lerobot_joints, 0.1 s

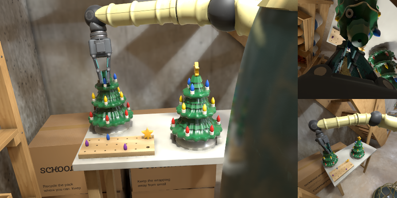R joints 102 7 76 50 -59 -98 -126, 898 53 236, -29 6 -95, -22 -98 0, 12. Torso joints 620. Base. Camera -21 276 504, 85 -37 -36, -42 -91 -6
{"j1.pos": 101.7, "j2.pos": 7.1, "j3.pos": 75.6, "j4.pos": 50.2, "j5.pos": -58.9, "j6.pos": -98.1, "j7.pos": -125.6, "grip.pos": 10, "t1.pos": 619.9, "forward.pos": 0.0, "left.pos": 0.0, "turn_left.pos": 0.0}

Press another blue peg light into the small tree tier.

{"j1.pos": 101.7, "j2.pos": 7.2, "j3.pos": 75.6, "j4.pos": 50.2, "j5.pos": -58.8, "j6.pos": -98.1, "j7.pos": -125.7, "grip.pos": 0, "t1.pos": 619.6, "forward.pos": 0.0, "left.pos": 0.0, "turn_left.pos": 0.0}
